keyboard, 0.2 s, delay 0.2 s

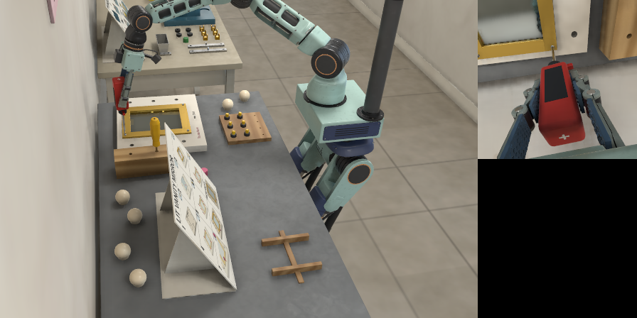R -363 923 1576, -27 96 -11, 34 -1 -94, 41. Base. Camera 1109, 2 59 80, 100 -3 0

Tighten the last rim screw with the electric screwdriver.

> a1 x10
